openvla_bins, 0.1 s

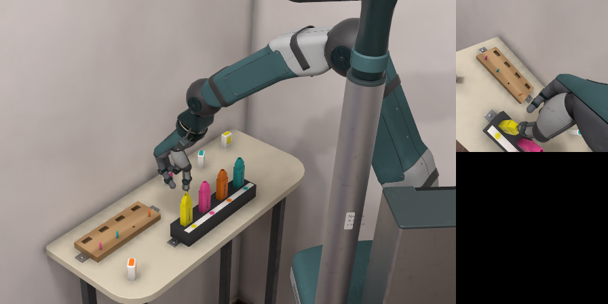R -108 70 1591, 18 89 43, -81 -11 58, 11, tips 15 28 124, 15 64 125, 7 43 74. Base. Camera 1083, 3 -83 -56

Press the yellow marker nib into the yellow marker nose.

128 128 129 128 128 128 25 128 128 128 128 128 128 128 128 128 128 128 128
